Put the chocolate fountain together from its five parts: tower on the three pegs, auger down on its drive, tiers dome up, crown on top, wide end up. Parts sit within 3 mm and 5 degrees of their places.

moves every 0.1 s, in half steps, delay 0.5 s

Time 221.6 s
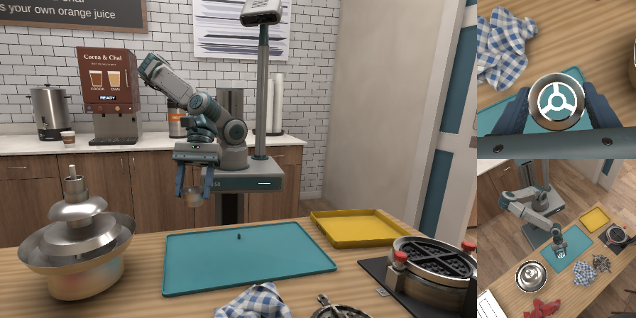C515 R469555389492584446401500516057e426481491

R405438492500510500500
R404442494500510500500
R398454493500512500500
R394470493499512502500e486520502
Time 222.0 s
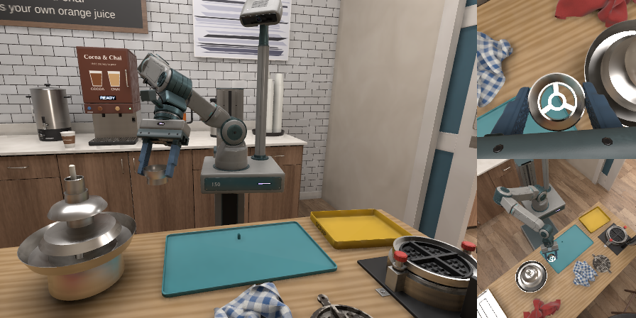C515 R448542388487584447403500524057e422481500

R395490491499510502500
R403506493500508500500
R439522496500506500500
R474532498
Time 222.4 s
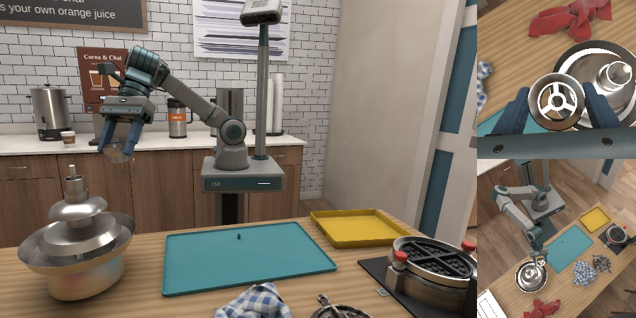C515 R430531386484584448405500530057e421481503

R496522500
hold
hold
hold
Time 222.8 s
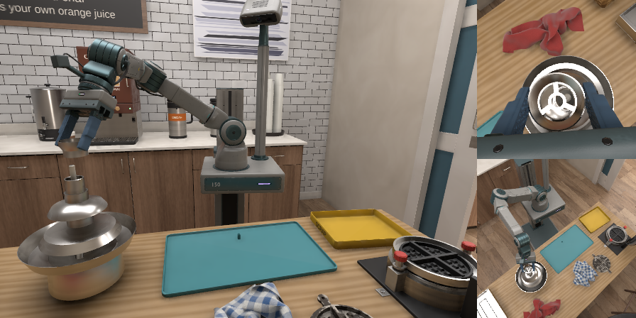C515 R409529385481584449407501537057e417486503

R500512500
R500524500
R500532500
R502534501
R502532501
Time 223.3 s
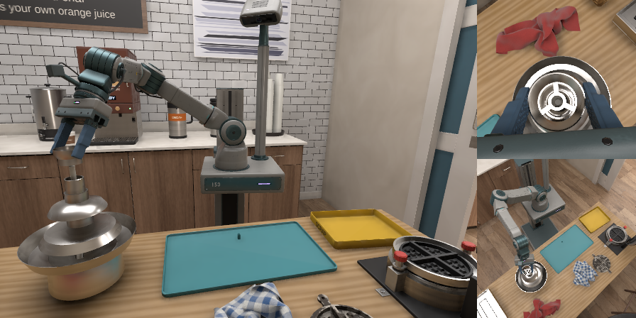C515 R407533385480584449407500537057e416488503

R500528500
R500526500
R502522501
R502512501
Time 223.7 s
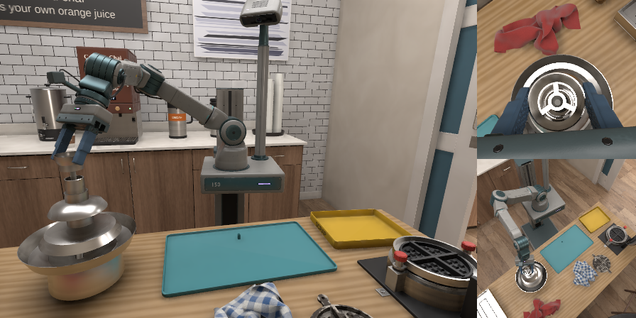C515 R407538384480584449407500537057e415489503

hold
hold
R500502500500500500525
hold
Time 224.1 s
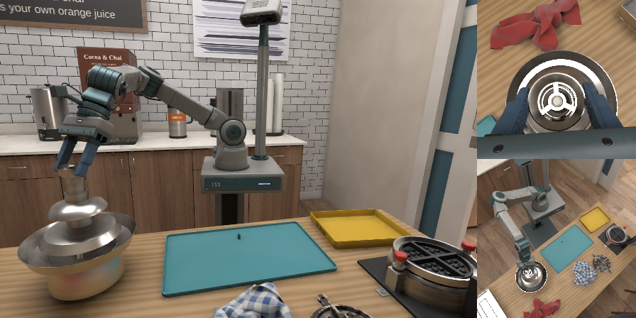C515 R407544385480584449407500537057e414491503

hold
R500500500
R501496503500500500503
R504484511e497496510
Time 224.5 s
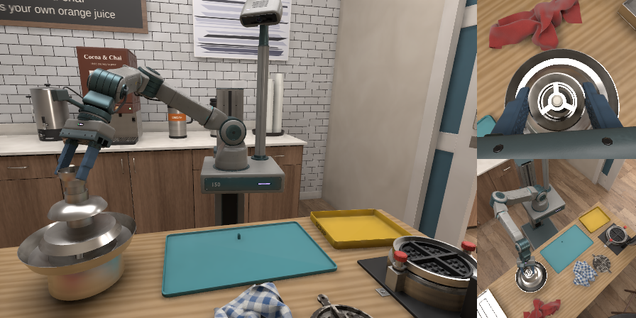C515 R408545385480584449407500537066e414491503

R508466520500500500505
R512446533
R517432542500500500504
R519428546
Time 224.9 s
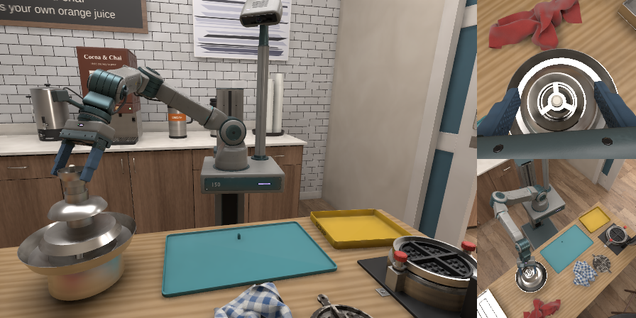C515 R408546385480584449407500537085e414491503

R518434540
R511450530
R508466520
R504484509e501500507
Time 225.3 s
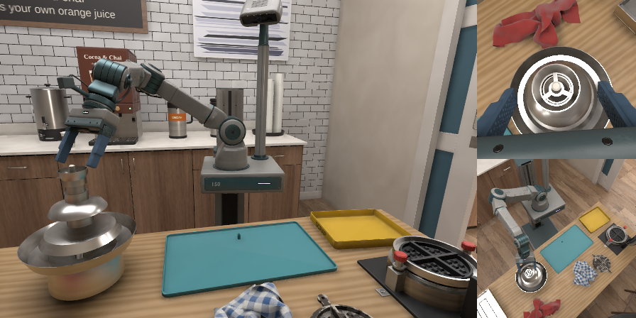C515 R410537390480584449407500537094e415488507

R501494503500500500503
hold
R500500500
hold
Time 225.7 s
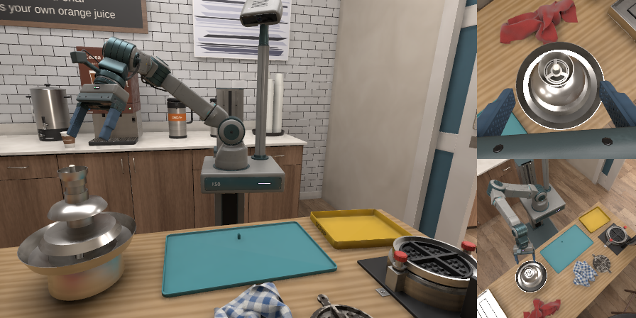C515 R413524398480584449407500537094e418480515

hold
hold
hold
hold
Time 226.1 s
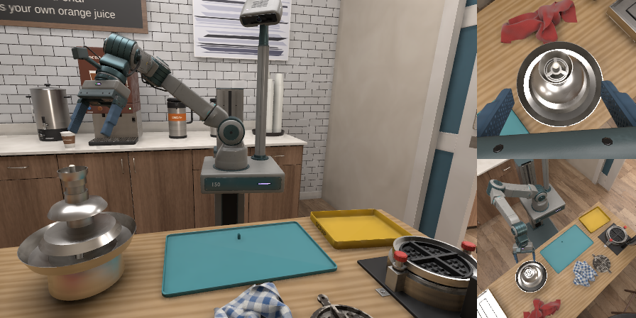C515 R413523399480584449407500537097e419480517

hold
hold
hold
hold
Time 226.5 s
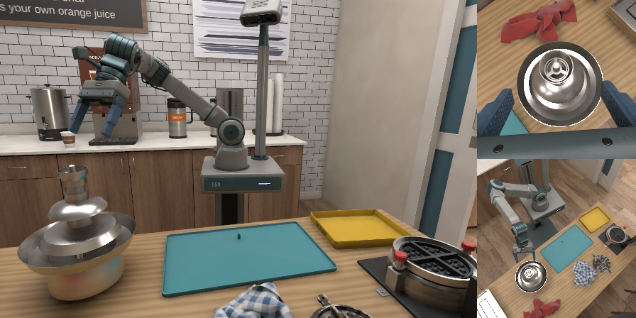C515 R413523399480584449407500537097e419480516

hold
hold
hold
hold
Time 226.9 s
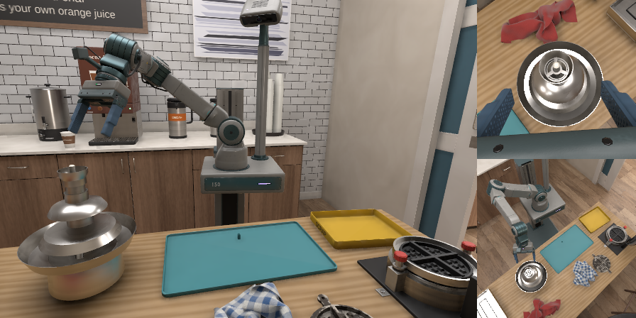C515 R413523399480584449407500537097e419480516

done
